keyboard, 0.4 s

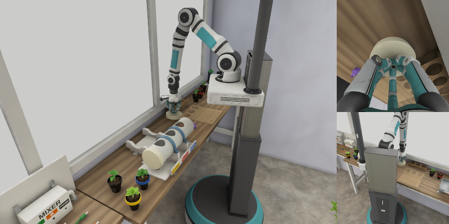R 23 700 1425, 0 100 0, 51 0 86, 9, tips 0 -10 144, 11 -4 145, 9 10 146, -8 11 146, -11 -4 145. Base. Camera 785, -1 44 90, 100 3 0

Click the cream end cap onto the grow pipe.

> d6 r32 s6 k9 j5 z33 index 0 0 -1 middle 0 0 -2 ring 0 0 -1 little 0 1 -1
